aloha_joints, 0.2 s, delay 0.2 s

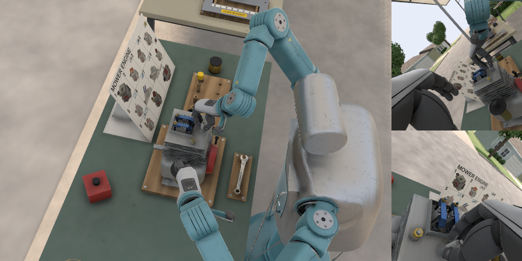R joints 152 15 -110 114 101 -90 124, 460 -77 1032, 1 0 -100, 82 -58 1, 13, tips 16 32 124, 22 60 125, 4 61 125. L joints 107 65 -55 105 124 -72 -20, 479 212 1128, 13 -32 -94, -35 87 -34, 82, tips 15 2 125, 21 -96 126, 4 -96 125. Torso joints 186. Base. Camera 459 779 2169, 1 -59 -81, -99 -14 9
[1.860, 1.138, -0.953, 1.832, 2.156, -1.264, -0.352, 0.86, 0.015, 0.002, 0.125, 0.021, -0.096, 0.126, 0.004, -0.096, 0.125, 2.660, 0.264, -1.913, 1.993, 1.755, -1.577, 2.161, 0.14, 0.016, 0.032, 0.124, 0.022, 0.060, 0.125, 0.004, 0.061, 0.125, 0.186, 0.000, 0.000, 0.000]

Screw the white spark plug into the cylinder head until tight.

[1.859, 1.138, -0.953, 1.832, 2.155, -1.263, -0.353, 0.86, 0.015, 0.002, 0.125, 0.021, -0.096, 0.126, 0.004, -0.096, 0.125, 2.548, 0.620, -1.812, 2.193, 1.538, -1.212, 1.337, 0.14, 0.016, 0.032, 0.124, 0.021, 0.061, 0.125, 0.004, 0.061, 0.125, 0.187, 0.000, 0.000, 0.000]
